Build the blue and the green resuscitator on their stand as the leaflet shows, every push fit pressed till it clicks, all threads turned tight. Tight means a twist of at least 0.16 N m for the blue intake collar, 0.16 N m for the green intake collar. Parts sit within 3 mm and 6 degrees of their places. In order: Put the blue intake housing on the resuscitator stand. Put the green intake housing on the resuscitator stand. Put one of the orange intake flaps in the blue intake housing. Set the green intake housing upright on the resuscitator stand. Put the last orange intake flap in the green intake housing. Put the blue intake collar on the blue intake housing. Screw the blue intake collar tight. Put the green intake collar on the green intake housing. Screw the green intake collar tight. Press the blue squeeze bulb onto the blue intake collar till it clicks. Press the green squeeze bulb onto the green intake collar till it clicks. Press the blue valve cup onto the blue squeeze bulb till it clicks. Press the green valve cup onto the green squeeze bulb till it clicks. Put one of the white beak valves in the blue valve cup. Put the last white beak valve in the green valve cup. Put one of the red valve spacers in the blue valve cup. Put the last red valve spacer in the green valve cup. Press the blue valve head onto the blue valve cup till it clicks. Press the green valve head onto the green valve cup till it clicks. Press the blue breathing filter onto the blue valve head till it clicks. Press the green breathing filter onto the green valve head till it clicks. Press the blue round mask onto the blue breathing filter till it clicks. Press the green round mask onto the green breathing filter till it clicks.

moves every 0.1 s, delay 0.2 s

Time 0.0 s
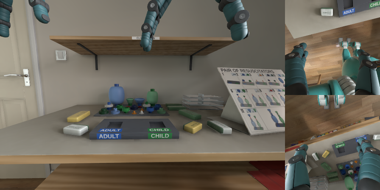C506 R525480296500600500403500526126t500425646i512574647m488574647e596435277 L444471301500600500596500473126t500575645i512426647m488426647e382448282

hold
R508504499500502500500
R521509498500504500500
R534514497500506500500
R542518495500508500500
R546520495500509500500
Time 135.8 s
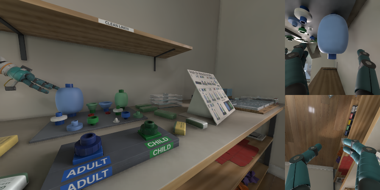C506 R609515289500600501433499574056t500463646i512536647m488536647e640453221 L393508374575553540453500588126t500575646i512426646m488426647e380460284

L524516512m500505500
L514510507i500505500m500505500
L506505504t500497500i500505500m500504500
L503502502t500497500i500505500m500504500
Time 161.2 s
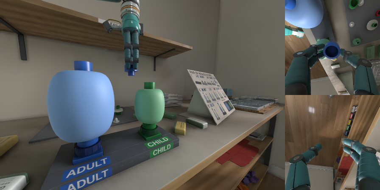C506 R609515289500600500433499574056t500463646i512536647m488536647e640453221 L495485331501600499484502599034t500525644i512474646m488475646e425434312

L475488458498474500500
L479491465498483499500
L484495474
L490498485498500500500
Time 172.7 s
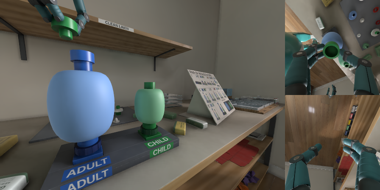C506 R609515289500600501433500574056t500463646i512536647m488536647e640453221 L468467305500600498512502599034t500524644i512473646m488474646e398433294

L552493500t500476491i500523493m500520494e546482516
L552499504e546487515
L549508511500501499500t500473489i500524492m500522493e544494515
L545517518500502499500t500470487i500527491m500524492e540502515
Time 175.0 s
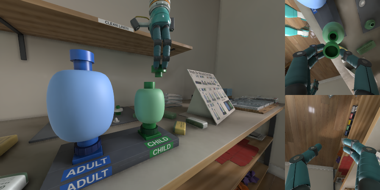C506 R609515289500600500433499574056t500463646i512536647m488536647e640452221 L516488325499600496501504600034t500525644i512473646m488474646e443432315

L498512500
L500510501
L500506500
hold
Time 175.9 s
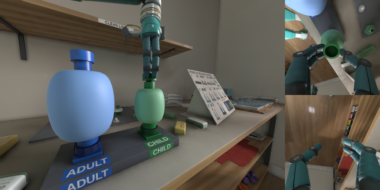C506 R609515289500600500433500574056t500463646i512536647m488536647e640452221 L511494325499600497501503600034t500525644i512473646m488474646e438435316

L500509500
L500511501t500472488i500525491m500523493
L499515501t500469485i500528489m500525491
L499517501t500465482i500530489m500528489
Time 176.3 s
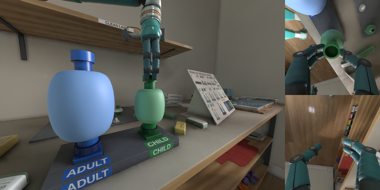C506 R609515289500600501433499574056t500463646i512536647m488536647e640453221 L511495325500600498501502600034t500525644i512473646m488474646e437435316

L499516501t500466483
Li500529490m500528490
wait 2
L499510500
L499504500
L499499501
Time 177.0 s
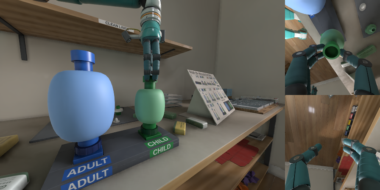C506 R609515289500600501433499574056t500463646i512536647m488536647e640453221 L512496325500600498502502600033t500524644i512473645m488474645e437436316

L499496500
L500495500
Lt500471487i500526491m500524492
Lt500476491i500522494m500520494
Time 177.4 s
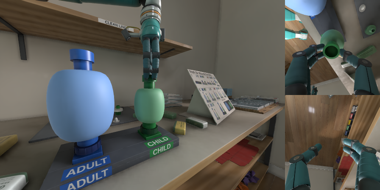C506 R609515289500600500433500574056t500463646i512536647m488536647e640452221 L511495325499600497502503600034t500524644i512473646m488474646e437435316

hold
L500500500t500481494i500517496m500516496
L500502500t500493498i500506499m500505499
L500504500t500500499i500499500m500499500
Lt500501500i500498500m500498500
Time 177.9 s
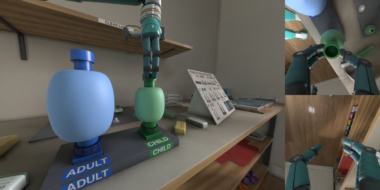C506 R609515289500600501433499574056t500463646i512536647m488536647e640452221 L511494325499600497501503600035t500525644i512473646m488474646e438435316

Lt500502500i500497500m500497500
Lt500503500i500496500m500497500
Lt500510500i500491500m500491500
Lt500510501i500493500
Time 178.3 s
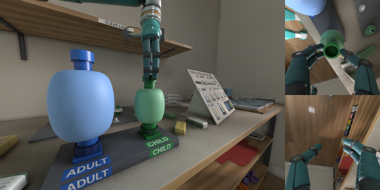C506 R609515289500600500433500574056t500463646i512536647m488536647e640452221 L511495325499600497501503600040t500528644i512470647m488471646e438436316

hold
hold
Lt500502500i500499500
hold
hold
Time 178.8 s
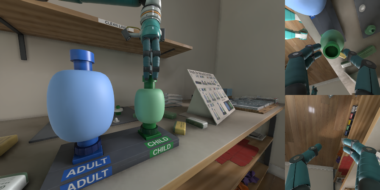C506 R609515289500600500433500574056t500463646i512536647m488536647e640452221 L511495325499600497501503600059t500539645i512463647m488463646e438436316

hold
L499486502e500491496
L496473506500502500500t500496500i500504500m500504500
L490473518501507500500t500488500i500512500m500512500
L484482533501512500500t500488500i500512500
L484497542500516500500t500488500i500512500m500512500
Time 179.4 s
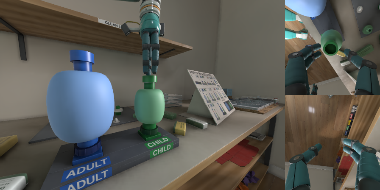C506 R609515289500600501433499574056t500463646i512536647m488536647e640453221 L511490326499600497503503600058t500539645i512463647m488463646e437433315

L486514545500518500500t500495499i500504499m500503499
L489528542501517500500t500484495i500513496m500512497
L490537536501514500500t500498500i500502500m500501500
L486542528501508500500t500487496i500511498m500510498
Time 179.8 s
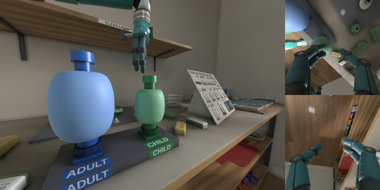C506 R609515289500600500433500574056t500463646i512536647m488536647e640453221 L504488343499600498525502597032t500525645i512476647m488476646e436437316

L479544521501502500500t500505503i500497502m500498502
L472543514501495500500e479515500
L468541510501490500500
L464538507501485500500
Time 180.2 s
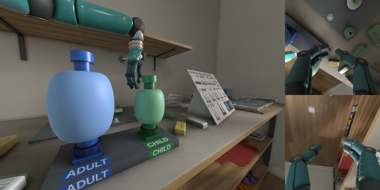C506 R609515289500600500433499574056t500463646i512536647m488536647e640453221 L497506356499600498537502593015t500515643i512484645m488482645e433447320

L462536506501482500500t500501500
L467529505501483499500
L474521504500486499500
L485511503500492500500
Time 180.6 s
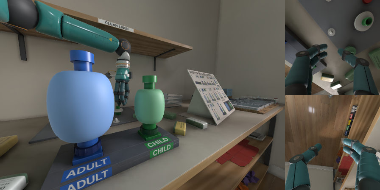C506 R609515289500600501433499574056t500463646i512536647m488536647e640453221 L482523360499600500517500599026t500522646i512479647m488479647e422453318

hold
L500500500
hold
L500500500
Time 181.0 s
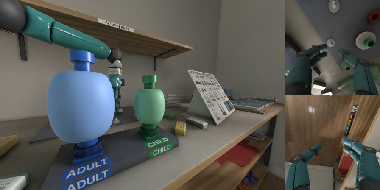C506 R609515289500600500433499574056t500463646i512536647m488536647e640453221 L475529361500600500504500600026t500523646i512479647m488479647e417455316

hold
L500500500500499500500
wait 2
L500511499t500495500i500504500m500505500
L500522498i500505500
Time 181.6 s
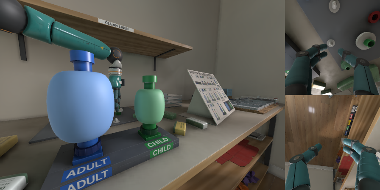C506 R609515289500600500433500574056t500463646i512536647m488536647e640453221 L475529361500600500503500600026t500523646i512479647m488479647e417455316

L500524498t500495500i500505500m500505500
L500521499t500497499i500502499m500502499
L501517499t500494498i500504499m500505499
L500512500t500498500i500501500m500502500
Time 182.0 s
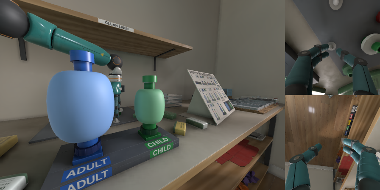C506 R609515289500600500433500574056t500463646i512536647m488536647e640453221 L475537360500600500503500600017t500518646i512483647m488483647e417459317

L500506500t500496499i500503499m500503499
Lt500502501i500500501m500499501
hold
Lt500498501i500502501m500503501
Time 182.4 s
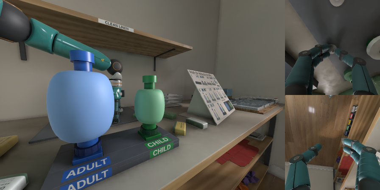C506 R609515289500600500433500574056t500463646i512536647m488536647e640453221 L475541360500600500503500600010t500514645i512486646m488486646e417461318

Lt500496500i500505500m500505500
Lt500495500i500505500m500505500
Lt500499500i500505500m500506500
Lt500501500i500501500m500505500
Lt500497499i500502499m500502499
